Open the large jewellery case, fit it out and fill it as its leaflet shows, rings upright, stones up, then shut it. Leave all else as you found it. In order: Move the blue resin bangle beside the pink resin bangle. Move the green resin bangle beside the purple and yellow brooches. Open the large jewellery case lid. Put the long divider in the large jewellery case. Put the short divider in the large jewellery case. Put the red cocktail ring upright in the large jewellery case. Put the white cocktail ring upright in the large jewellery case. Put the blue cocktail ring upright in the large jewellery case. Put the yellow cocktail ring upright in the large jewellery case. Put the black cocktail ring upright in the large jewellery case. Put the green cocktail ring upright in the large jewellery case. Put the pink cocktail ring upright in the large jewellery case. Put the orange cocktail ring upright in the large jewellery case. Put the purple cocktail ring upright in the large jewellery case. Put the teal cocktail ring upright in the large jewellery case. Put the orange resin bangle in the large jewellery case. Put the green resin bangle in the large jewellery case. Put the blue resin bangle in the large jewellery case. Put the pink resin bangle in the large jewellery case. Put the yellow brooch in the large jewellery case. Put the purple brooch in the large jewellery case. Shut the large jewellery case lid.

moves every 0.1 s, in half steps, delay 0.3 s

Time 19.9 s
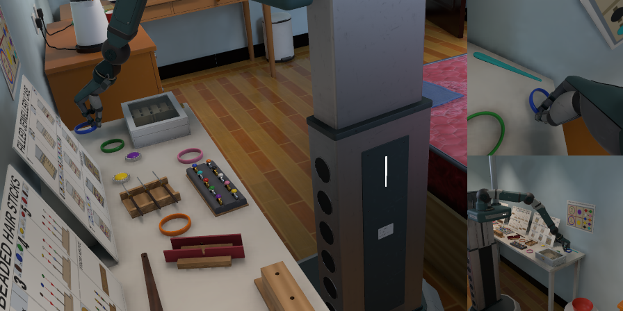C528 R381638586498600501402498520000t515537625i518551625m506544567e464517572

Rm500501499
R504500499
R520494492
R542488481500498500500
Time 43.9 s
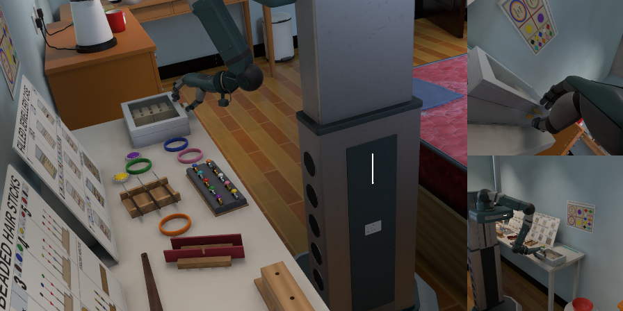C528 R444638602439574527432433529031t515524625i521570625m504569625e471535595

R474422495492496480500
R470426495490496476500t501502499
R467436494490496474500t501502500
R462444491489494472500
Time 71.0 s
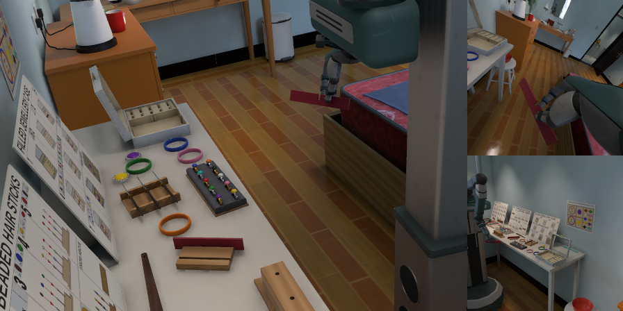C528 R542615530472596497498502600000t516537624i521559625m503545626e550482527

B543499491
B536499493
B529499495
B523499497
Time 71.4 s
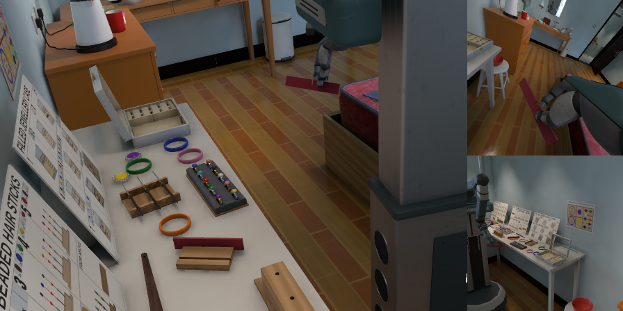C528 R541615554472596498501502600000t516537624i521559625m503545626e549482551

B516499498
B509499499
hold
hold
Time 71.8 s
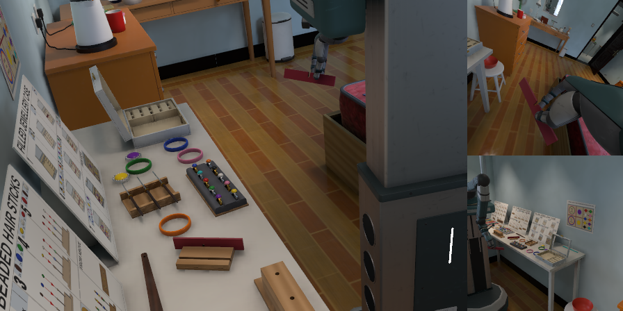C528 R541615566472596499503502600000t516537624i521559625m503545626e549482565

hold
hold
hold
hold
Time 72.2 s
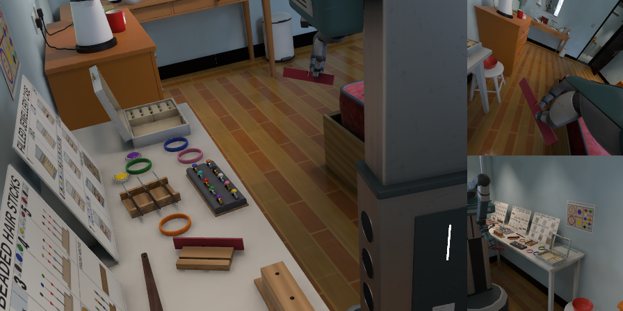C528 R541615567472596499503502600000t516537624i521559625m503545626e548482568

hold
R480502504502492499500 B500500500
R457506506504484499500
R433510510504476499500
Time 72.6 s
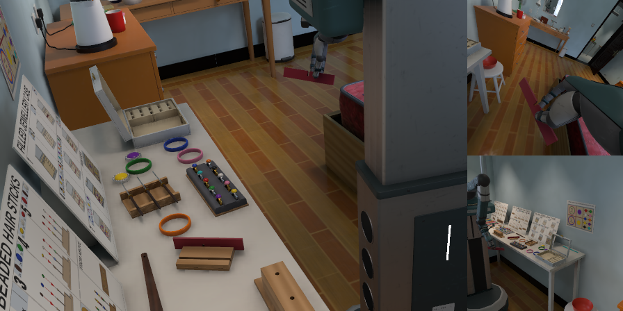C528 R541615567472596499503502600000t516537624i521559625m503545626e548482568

R415512512505470496500
R404512512507468497500
R399512512507468497500
R397512513507470497500
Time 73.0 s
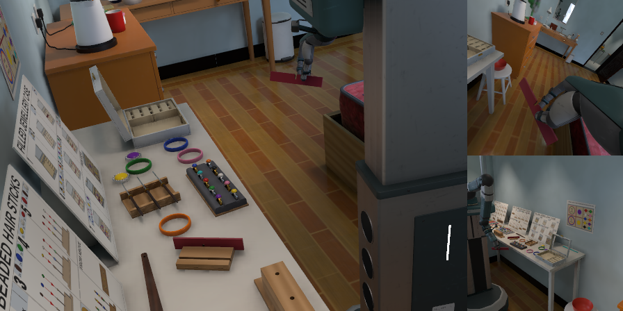C528 R530617569473596497489500599000t516537624i521559625m503545626e542482565

R396512514508470499500
R397512511508472499500
R399512510508474499500
R397512513508476499500
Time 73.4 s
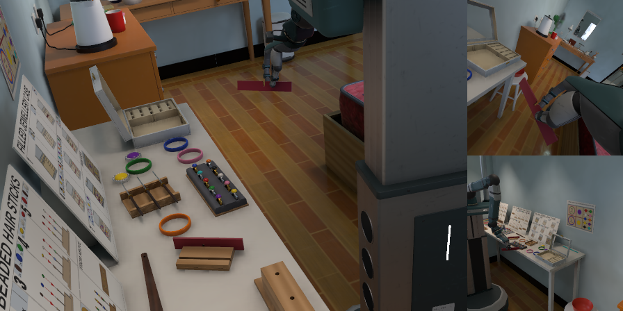C528 R509619572477597497466495594000t516537624i521559625m503545626e529483558

R399514512508478499500
R399514512508480499500
R399512512509480501500
R399512512509480501500
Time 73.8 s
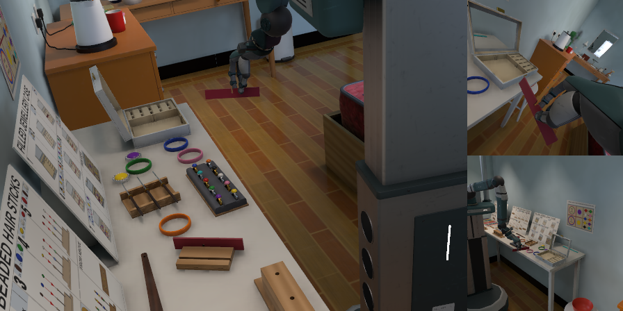C528 R487622575479598499448490585000t516537624i521559625m503545626e519486552

R399512512508482499500
R399512512509482501500
R399512512509484501500
R399514512509484501500
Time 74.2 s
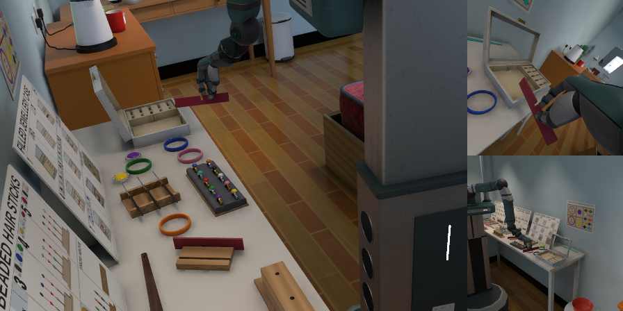C528 R465625578479598501436486576000t516537624i521559625m503545626e512492547

R401512511509484501500
R406512512509486501500
R414512511509488501500
R432508508507490502500
